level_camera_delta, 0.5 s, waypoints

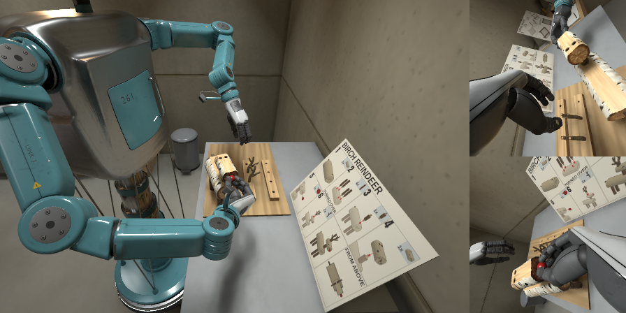R 0 447 495, -32 0 95, 82 50 27, 8, tips 15 35 123, 23 57 125, 5 59 125. L 24 430 705, 12 99 6, -53 2 85, 34, tips 15 -22 124, 24 -71 125, 6 -72 125. Base. Camera 1460, 1 59 81, 100 -1 0

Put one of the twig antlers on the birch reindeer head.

R500500500500500500492t501515495i498491497m500492496 L512517514498433502499t500500500i500500500m500500500 B500500500
